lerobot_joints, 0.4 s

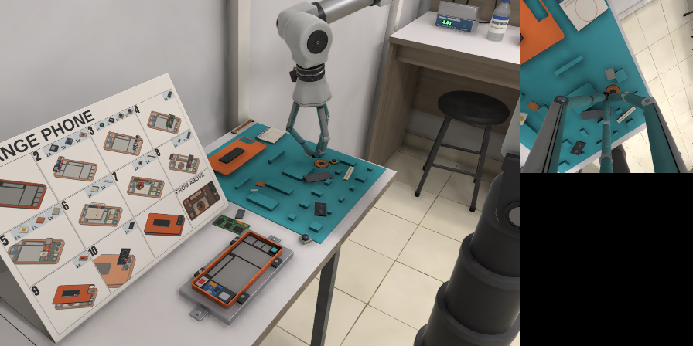R joints 76 45 -99 100 -105 82 30, 437 -197 45, -8 -14 -99, -88 -44 14, 4, tips 0 -10 199, 7 6 198, -5 3 197. Torso joints 437. Base. Camera 50 680 626, 43 -70 -56, -84 -54 3
{"j1.pos": 75.8, "j2.pos": 45.3, "j3.pos": -99.1, "j4.pos": 99.5, "j5.pos": -104.6, "j6.pos": 82.4, "j7.pos": 30.3, "grip.pos": 2, "thumb_x.pos": 0.0, "thumb_y.pos": -9.6, "thumb_z.pos": 198.6, "index_x.pos": 7.2, "index_y.pos": 6.4, "index_z.pos": 198.4, "middle_x.pos": -5.0, "middle_y.pos": 2.9, "middle_z.pos": 197.4, "t1.pos": 436.7, "forward.pos": 0.0, "left.pos": 0.0, "turn_left.pos": 0.0}

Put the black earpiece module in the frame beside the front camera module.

{"j1.pos": 75.5, "j2.pos": 39.1, "j3.pos": -97.7, "j4.pos": 101.3, "j5.pos": -104.7, "j6.pos": 84.3, "j7.pos": 46.5, "grip.pos": 1, "thumb_x.pos": 0.0, "thumb_y.pos": -8.2, "thumb_z.pos": 198.5, "index_x.pos": 6.1, "index_y.pos": 3.8, "index_z.pos": 197.6, "middle_x.pos": -4.3, "middle_y.pos": 2.6, "middle_z.pos": 197.6, "t1.pos": 436.6, "forward.pos": 0.0, "left.pos": 0.2, "turn_left.pos": 0.0}
